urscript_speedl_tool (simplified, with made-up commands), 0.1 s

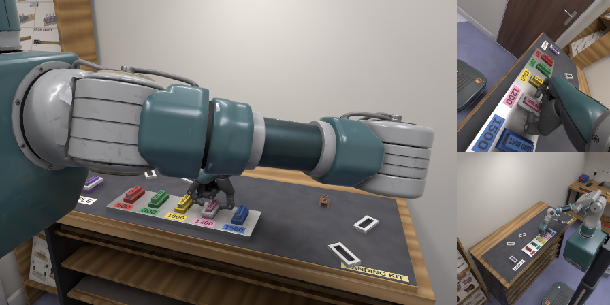R -35 418 717, -1 100 0, -95 -1 31, 21, tips 17 21 106, 17 72 108, 6 43 75, -10 40 66, -22 39 60. Base. Camera 456, 0 36 93, 100 -1 0

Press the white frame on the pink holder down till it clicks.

speedl(in_tool([0.000, -0.003, 0.023, 0.00, 0.00, 0.00]), a=5)
rq_move(199)
set_thumb([0.000, 0.000, 0.000])
set_index([0.000, 0.000, 0.000])
set_middle([0.000, 0.000, 0.000])
set_ring([0.000, 0.000, 0.000])
set_little([0.000, 0.000, 0.000])
set_base([0.000, 0.000, 0.00])
